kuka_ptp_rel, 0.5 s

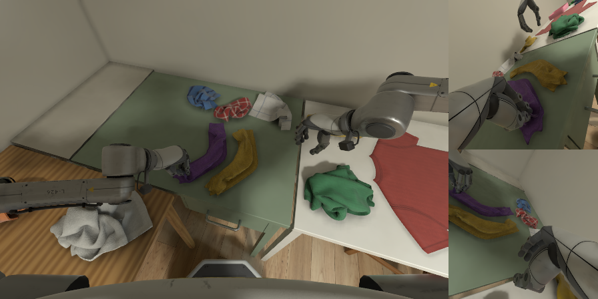R joints 71 86 -87 121 -111 33 -150, 503 -262 904, 0 0 -100, 84 54 0, 34, tips 14 26 134, 25 76 136, 7 76 135, -12 76 131. L joints 34 65 -75 134 16 -39 46, 465 140 806, 10 -11 -99, -63 76 -14, 0, tips 18 -48 133, 27 -58 137, 5 -53 136, -11 -52 132. Torso joints 700. Base. Head 0 53. Camera 128 0 1390, 60 0 -80, 0 -100 0

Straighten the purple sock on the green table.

R: PTP_REL {A1 0.04, A2 0.04, A3 0.02, A4 0.06, A5 0.01, A6 0.05, A7 0.02}
R: GRIP(34.2)
L: PTP_REL {A1 -0.44, A2 0.66, A3 0.17, A4 0.42, A5 -0.17, A6 0.29, A7 -0.05}
L: SET_thumb({thumb_x -6.5, thumb_y 37.8, thumb_z 18.6})
L: SET_index({index_x 6.3, index_y -30.2, index_z 11.9})
L: SET_middle({middle_x 1.2, middle_y -26.1, middle_z 8.3})
L: SET_ring({ring_x 0.0, ring_y -14.0, ring_z 0.0})
